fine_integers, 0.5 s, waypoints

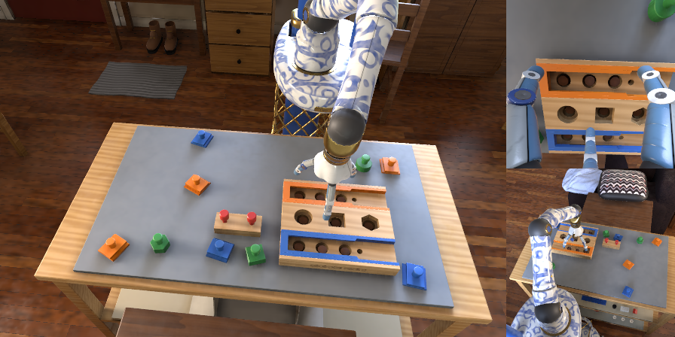R 558 30 103, -18 0 -98, 46 88 -9, 142, tips 0 -82 147, 71 41 146, -71 41 147. Base. Camera 1153 -103 843, -65 -6 -76, -10 100 1
55761,2964,10301,-7164,-28822,701,14210,0,-8211,14677,7133,4093,14622,-7118,4067,14652,0,0,0

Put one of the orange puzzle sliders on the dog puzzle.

47439,-586,7844,-11496,-27184,350,14210,0,-8279,14611,7130,4085,14629,-7115,4066,14658,3,-36,0
